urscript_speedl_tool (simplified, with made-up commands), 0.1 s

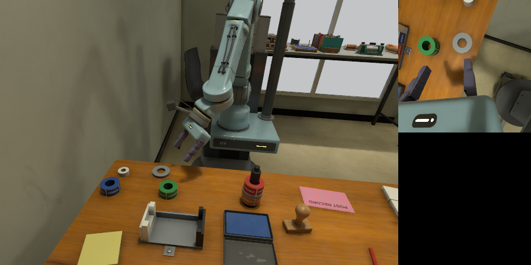R -46 379 598, -58 77 -27, -42 0 91, 68. Camera 465, 2 49 87, 100 -5 0

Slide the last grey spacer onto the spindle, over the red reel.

speedl(in_tool([-0.006, 0.056, 0.083, 0.00, 0.00, 0.00]), a=5)
rq_move(15)
